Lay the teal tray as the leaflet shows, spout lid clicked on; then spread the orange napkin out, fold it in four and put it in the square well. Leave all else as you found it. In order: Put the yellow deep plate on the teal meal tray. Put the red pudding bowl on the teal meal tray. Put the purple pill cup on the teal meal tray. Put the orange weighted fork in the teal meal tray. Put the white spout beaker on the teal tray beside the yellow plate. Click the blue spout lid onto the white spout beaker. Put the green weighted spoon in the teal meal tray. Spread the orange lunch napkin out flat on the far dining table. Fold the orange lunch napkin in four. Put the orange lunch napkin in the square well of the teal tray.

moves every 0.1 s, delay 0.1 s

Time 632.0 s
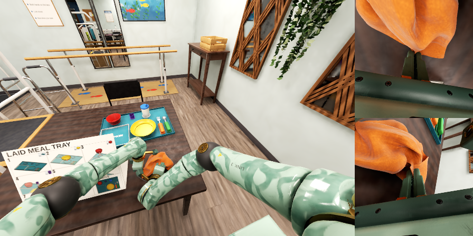C540 R481655339510550586526415546002e531582306 L451665335490600499508500400003e429579276 E482540

L502506499
hold
hold
R505490502493500501509
R510480503485500501500
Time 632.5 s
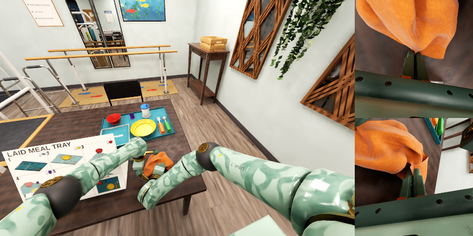C540 R482653339509553584527417549003e532581308 L451665336490599500508500400003e430579277 E482540

R515471505479501502509
R518469504477501503500e537461532
R520471504477500503500
R522476503479500502500
R524480504482500502509
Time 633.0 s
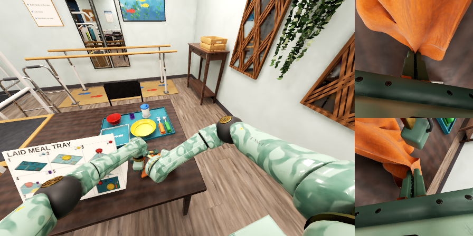C540 R490640340507579562529440574003e547566321 L451665336490599499508500400003e430579277 E482540

R525483505483501502500
R527484505483501501509
R527485503484500501500
R525487503485500502500
R522489504486500502500
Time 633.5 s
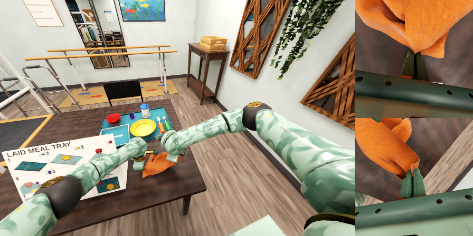C540 R504632342504594533531467589003e570554325 L452665336490600500508500400003e430579277 E482540

R514493503491500501500
hold
hold
hold
hold
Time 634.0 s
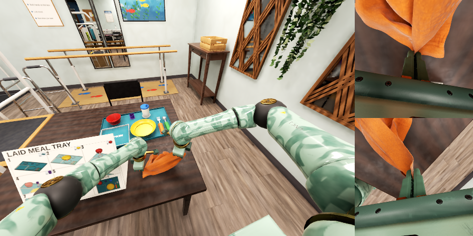C540 R508630342503597526531475591003e575553325 L452665336490600500508500400003e430579277 E482540

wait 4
R501496502499499500490 L496492499501502501500
R503493504499497500500 L494477499503505501500
R505490505499495500500 L492461501505507500495
R506489503498493500500 L493452500506509499500
R507488503498493500500 L492447500506510499500e461475496
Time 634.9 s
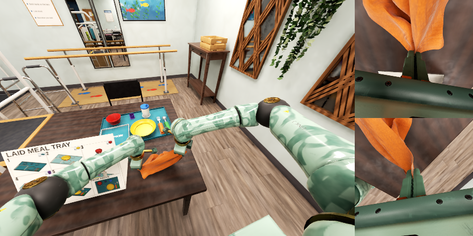C540 R509627343501597525527476593002e578550324 L450654336491599505500506400003e416574274 E482540

R507488505498493500500 L492447500506510499500
R506487507498493500500 L492448501505510499500
R505484508498493500500 L493447503505510499500
R505479512500492499500 L493447507506510500500
R505474517503491499500 L493447511507511502500
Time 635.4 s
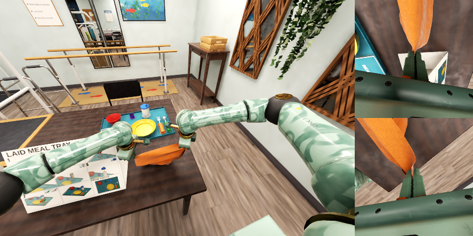C540 R512620347497598521514480597002e583546323 L447628337495598517483516403002e402562273 E482540

R503467523506490498500 L492449515508512504500
R502463528509489498500 L492451519508512507500
R501461533510489498500 L492454523508511508500
R501461536511489498500 L492456527508511508500
R501464540510491498500 L491461531508510507500
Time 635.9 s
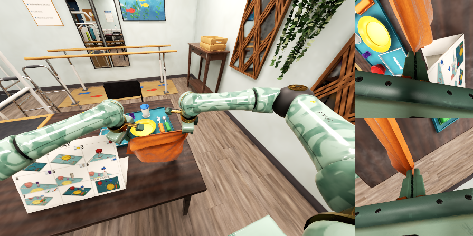C540 R511604358493595531497469595002e585540323 L445605345494595531464527411002e400553274 E482540

R500468543509492498500 L490465534507508506500
R500473548507493497500 L489471537505505506500
R500478550506494497500 L489476540504502506500
R501483551505496498500 L489481541504501505500
R501486551505496498500e477497505 L489482540503501505500
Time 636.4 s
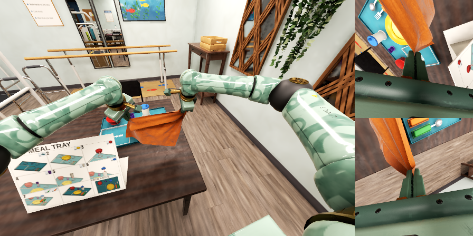C540 R508587382488590541481457589002e578537325 L443588366491591542451532419002e412545282 E482540

R502488546505497498500 L489485536503501505500
R503490538504498497500 L490488529
R505494523 L491492516502500504500
L491496505501500503500
R507500503502501498500
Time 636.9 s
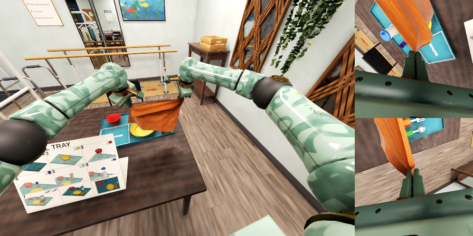C540 R506582399485589543476454586002e569536326 L442583380489589545448534421002e424541287 E482540

hold
hold
hold
hold
hold
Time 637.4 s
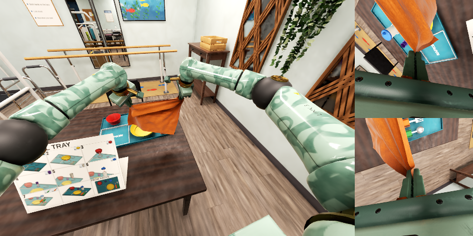C540 R506582399485588544476453585002e569536327 L442583381490588546448534422002e424541287 E482540

hold
hold
hold
hold
hold
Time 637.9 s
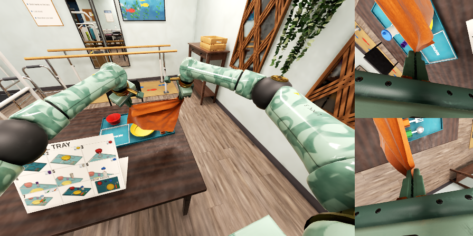C540 R506582399485588544476453585002e569536327 L442583381490588546448534422002e424541287 E482540

hold
hold
hold
hold
hold
